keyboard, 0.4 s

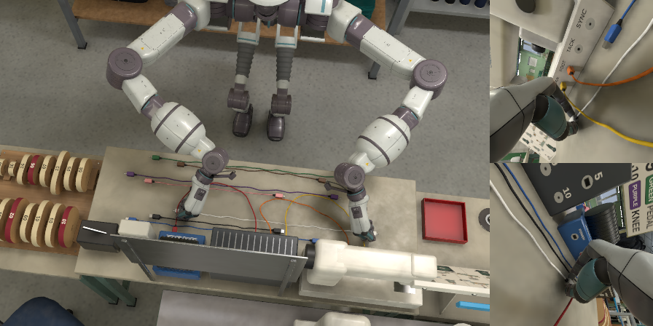R -209 1737 616, -58 81 0, -16 -11 -98, 2, tips 20 42 153, 24 74 155, 9 54 92. L 472 1737 536, 57 81 -13, 8 10 99, 3, tips 20 -41 153, 24 -73 155, 9 -55 92. Base. Camera 1757, 1 91 42, 100 -1 0

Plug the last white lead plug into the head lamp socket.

R> d10 r4 s1 x2 thumb 0 3 -1 index 0 -2 -1 middle 0 -1 -4 L> a2 r9 x3 thumb 0 -3 -2 index 0 3 -1 middle 0 1 -5
